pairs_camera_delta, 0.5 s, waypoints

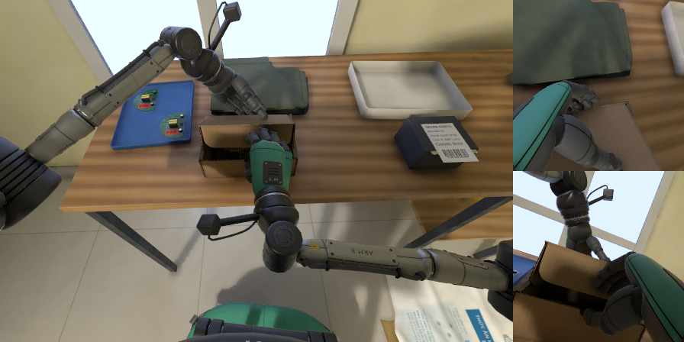R -13 -36 494, -24 -21 95, 14 -97 -17, 33, tips 15 22 124, 21 71 125, 4 68 125, -12 72 122, -27 74 109. L 12 -140 558, 69 67 27, 1 36 -93, 89, tips 16 5 125, 21 -99 125, 4 -100 126, -12 -102 121, -28 -100 104. Base. Head 6 47. Camera 1264, -1 -57 -82

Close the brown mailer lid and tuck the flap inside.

R: position x=+1 y=+12 z=+11 rotation rx=-0.2 ry=-0.3 rz=+0.0 grip=+4 thumb thumb_x=+0 thumb_y=+0 thumb_z=+1 index index_x=+0 index_y=+0 index_z=+0 middle middle_x=+0 middle_y=+7 middle_z=+1 ring ring_x=+0 ring_y=+0 ring_z=+0 little little_x=+0 little_y=+0 little_z=+0 | L: position x=+1 y=+8 z=+2 rotation rx=+4.9 ry=-0.2 rz=+0.1 grip=+1 thumb thumb_x=-3 thumb_y=+1 thumb_z=+0 index index_x=+0 index_y=+0 index_z=+0 middle middle_x=+0 middle_y=+0 middle_z=+0 ring ring_x=+0 ring_y=+2 ring_z=+1 little little_x=+1 little_y=+2 little_z=+1 | base forward=+0 left=+0 turn_left=+0.0
